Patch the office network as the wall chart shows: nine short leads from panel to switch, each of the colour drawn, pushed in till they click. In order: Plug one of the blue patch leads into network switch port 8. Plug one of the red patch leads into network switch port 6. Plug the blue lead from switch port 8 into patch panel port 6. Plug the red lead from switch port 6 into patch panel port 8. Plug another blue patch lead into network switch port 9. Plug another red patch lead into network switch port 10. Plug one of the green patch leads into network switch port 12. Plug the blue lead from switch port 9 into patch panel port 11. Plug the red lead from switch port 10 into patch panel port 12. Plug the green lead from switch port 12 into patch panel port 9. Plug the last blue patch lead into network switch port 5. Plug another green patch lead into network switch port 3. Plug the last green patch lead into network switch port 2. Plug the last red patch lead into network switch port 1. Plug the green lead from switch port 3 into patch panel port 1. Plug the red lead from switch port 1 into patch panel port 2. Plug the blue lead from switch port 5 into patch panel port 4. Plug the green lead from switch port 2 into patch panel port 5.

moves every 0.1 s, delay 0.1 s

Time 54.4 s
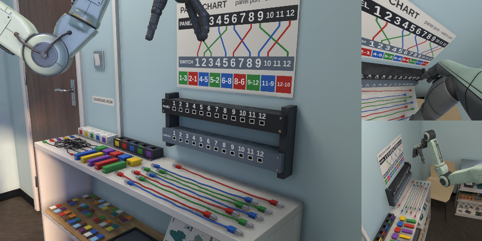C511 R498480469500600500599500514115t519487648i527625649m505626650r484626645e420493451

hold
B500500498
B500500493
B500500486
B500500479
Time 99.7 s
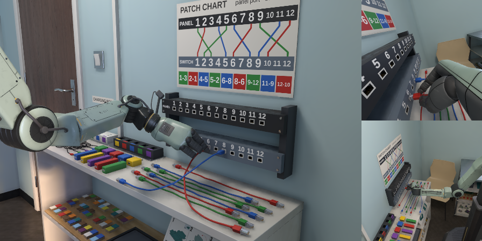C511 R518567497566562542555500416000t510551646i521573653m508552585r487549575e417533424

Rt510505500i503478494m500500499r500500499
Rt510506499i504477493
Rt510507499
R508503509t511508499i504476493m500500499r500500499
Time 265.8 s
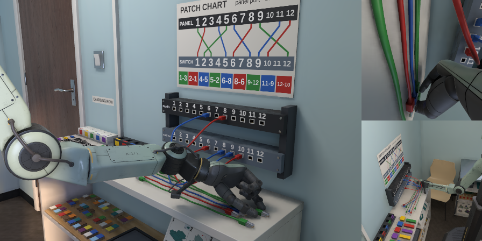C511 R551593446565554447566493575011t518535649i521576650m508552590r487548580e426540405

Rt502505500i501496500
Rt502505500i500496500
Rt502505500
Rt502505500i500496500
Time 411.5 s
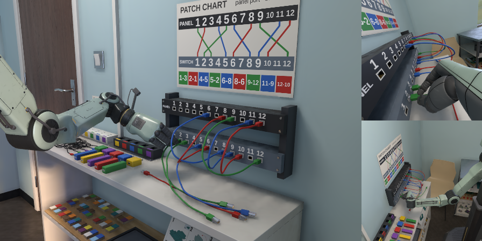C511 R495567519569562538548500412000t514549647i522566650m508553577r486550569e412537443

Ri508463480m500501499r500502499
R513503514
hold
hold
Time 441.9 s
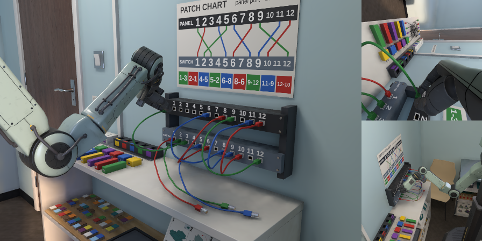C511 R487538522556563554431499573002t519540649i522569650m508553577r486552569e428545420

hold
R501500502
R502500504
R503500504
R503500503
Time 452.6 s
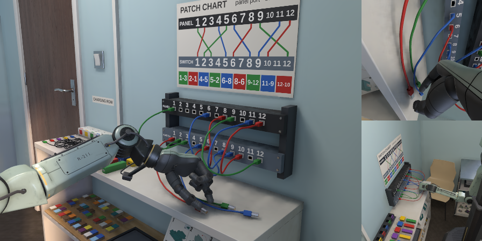C511 R517588445555566448572494569013t519534649i520579650m508553590r487548580e403558393

R505511494m500500499
R501510498
R500506500
R497502503
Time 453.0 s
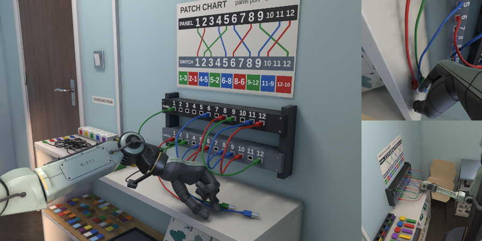C511 R520592442555565448572493569013t519534649i520578650m508553589r487548580e403558393

R495501506
R493501508
R491501509500501500500t502500500
R490501509
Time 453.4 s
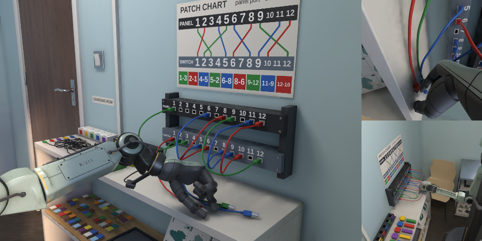C511 R517593445555565448572494569013t518534649i520578650m508553589r487548580e403558393

R491500509t503500500
R491500510
R492501510t504500500
R494501507
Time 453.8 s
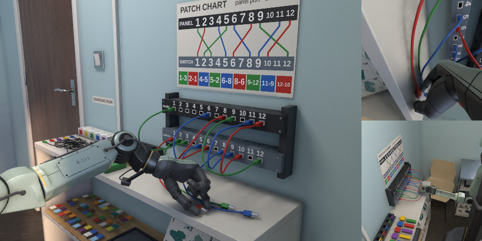C511 R513593449555565448573494568012t518534648i520578650m508553589r487548580e402558394

R496502504
hold
Rt505500501
hold
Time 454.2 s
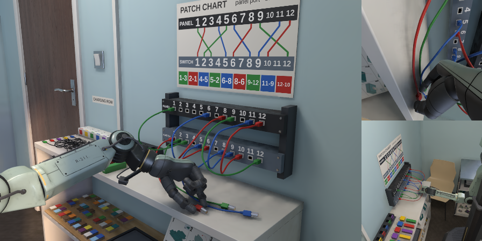C511 R512593451555565448573494568012t518535648i520578650m508553589r487548580e402558394

hold
Rt504501500i500497500
Rt502505500i500494500
Rt502506500i501494500
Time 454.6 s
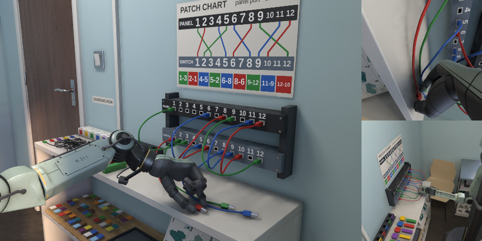C511 R512593451555565448573494568010t518535649i521576651m508553589r487548580e402558394

Ri501493500
Rt502506500i501493500
Rt502506500i501493500
Rt502502500i501496499
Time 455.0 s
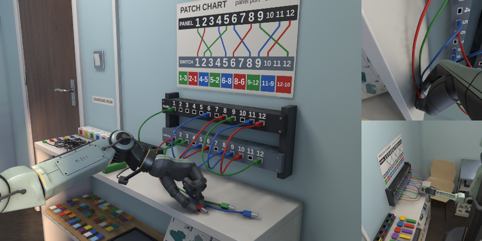C511 R512593451555565448573493568003t518540649i521571652m508553589r487548580e402558394

Rt502508498i502489497m500499499r500500499
Rt503514496i503483495m500500496r500500496
Rt503518495i503480494
Rm500500496r500500496
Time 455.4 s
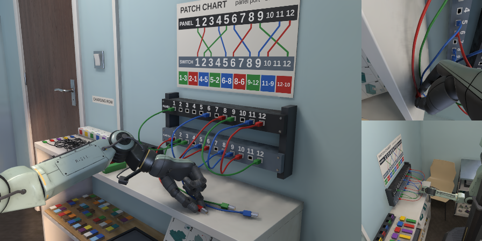C511 R512593451555565448573493568000t518542649i521570652m508553586r487548576e402558394

Rm500500496r500500497
Rm500500496r500500497
Ri503480493m500500496r500501497
hold
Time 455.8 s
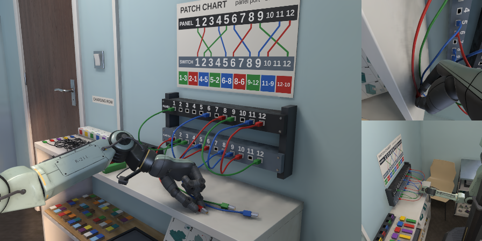C511 R512593451555565448573493568000t517542649i521570652m508553581r487549572e402558394

R500501499m500500496r500501497
R500499499
R498497499m500500497r500501497
R491494499t503515495i503483494m500501497
R481492500500499500500t503511497i502487496r500501498
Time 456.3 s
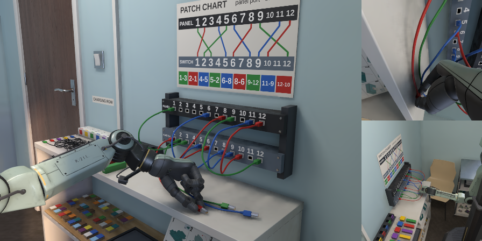C511 R511592451555565448573493568000t517542649i521569651m508553577r487550569e401558393

R470491502500498501500t503509498i502489497m500501500r500501499
R462491503501496503500t503511497i502488496m500500501r500501500
R460490508502491505500t503512497i502487496
R462488513503486507500t503514496i502485495
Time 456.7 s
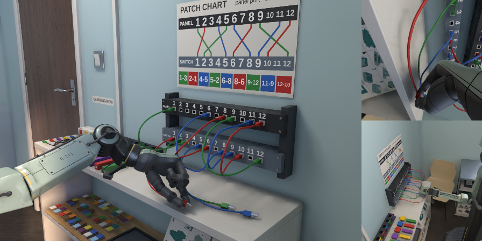C511 R497588452556568452569494572001t517541649i522569651m508554576r487551568e394559386

R465486519503481508500t503515496i502484495m500500499
R467485523503478508500t504517495i503483494r500500499
R466485525502476507500t504518494i503481493
R466485526502475506500
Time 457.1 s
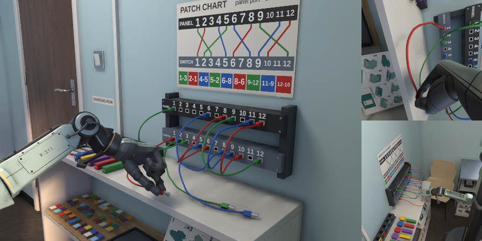C511 R481582462559575472545498589001t517541649i522568651m508554576r487551568e390559380

R466485526502474505500i503482494
R467483525502474503500t504518495
R472478523501474502500
R477473520501473501500
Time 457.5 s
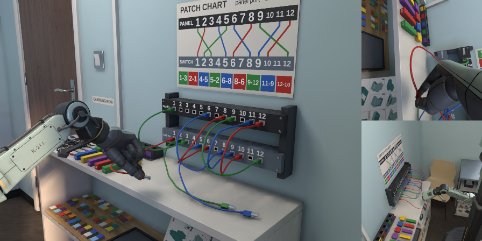C511 R467575474562579497509498600001t517541649i521568651m508554576r487551567e389559379

R485466515502473499500
R492460510503474498500
R500455504503475497500
R507451500503476495500
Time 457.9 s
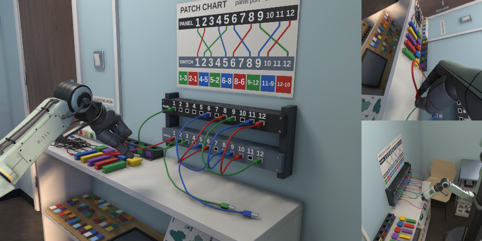C511 R460560481560577523469495595001t517541649i521568651m508554576r487551567e394559385

R516453498504477494500
R525460498504478494500
R532472502504481494500
R535483509503485495500
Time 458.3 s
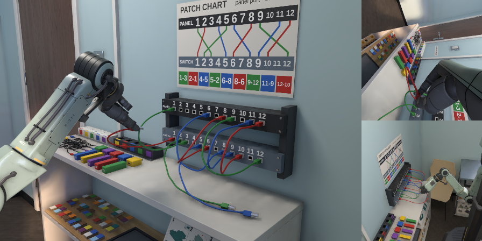C511 R468541481555569547439495579001t517541649i521568651m508554576r487551567e409557395

R531492519502490497500
R524498526501495498500t504516495i503483494
R518500531t504518494i503481493
R515500532t504518495
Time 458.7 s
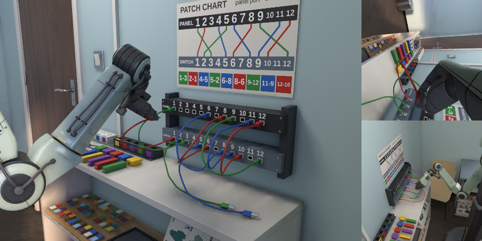C511 R480539490551566555429496570001t517541649i522568651m508554576r487551567e421553403

R514500532
R514500533
R513499532
R513499530
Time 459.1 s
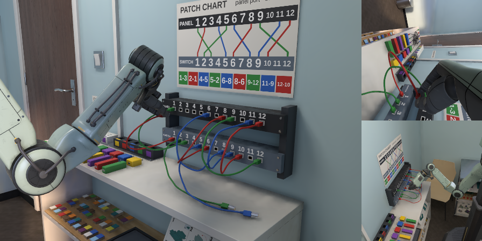C511 R486539505551566555429496570001t517541649i522568651m508554576r487551567e428548412

R512500525
R511500519
R508500512
R505499506t505516495i503485495
